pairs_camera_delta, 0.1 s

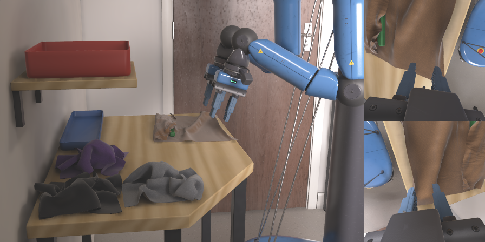R 99 -58 1502, -27 94 22, -95 -23 -19, 32. L 111 -18 1337, -30 93 22, 95 26 18, 32. Base. Camera 402, 0 -96 -27

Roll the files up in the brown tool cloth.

R: position x=+6 y=+12 z=+2 rotation rx=+0.5 ry=+0.8 rz=-4.7 | L: position x=+14 y=+10 z=+7 rotation rx=+0.6 ry=+0.4 rz=-4.6 | base forward=+0 left=+0 turn_left=+0.0
